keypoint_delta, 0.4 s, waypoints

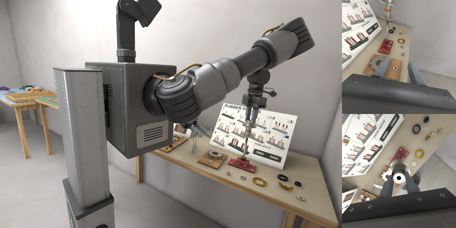R 399 231 780, 0 100 0, 23 0 -97, 31. L 180 327 825, 73 50 -46, -53 0 -85, 50. Base. Camera 488, 1 27 96, 100 -5 0

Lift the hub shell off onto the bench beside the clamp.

R532474477505501490495501511 L500500500
